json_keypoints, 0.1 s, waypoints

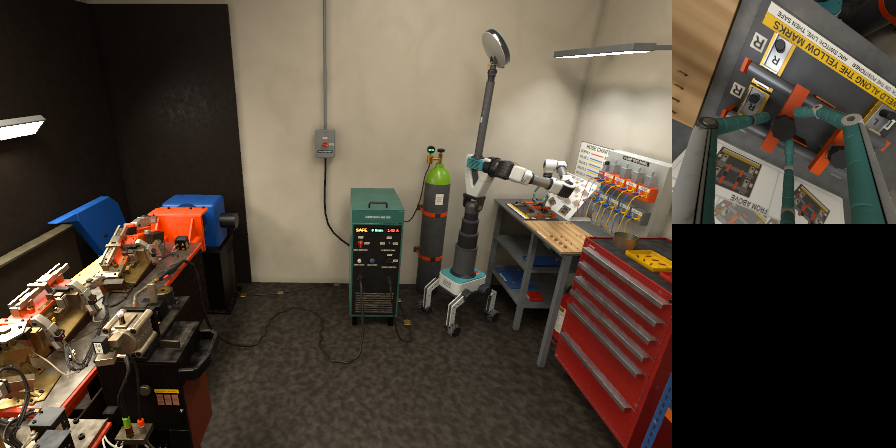R 535 -172 938, 0 0 -100, 48 88 0, 47, tips 0 -31 199, 29 6 198, -20 22 199. Base. Camera -2082 -1892 1830, 43 83 -36, 89 -46 0
{"arm": {"points": [534.6, -172.0, 1057.7, 518.9, -201.5, 937.6, 550.9, -142.5, 937.7], "thumb": [0.0, -30.9, 198.5], "index": [29.3, 5.8, 198.0], "middle": [-19.6, 21.5, 198.5]}, "base": [0.0, 0.0, 0.000]}

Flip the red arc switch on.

{"arm": {"points": [533.8, -172.7, 1057.3, 518.4, -202.5, 937.3, 549.6, -142.5, 937.4], "thumb": [0.0, -29.9, 199.5], "index": [27.3, 14.8, 199.0], "middle": [-26.4, 15.6, 199.5]}, "base": [-0.1, -0.2, 0.000]}
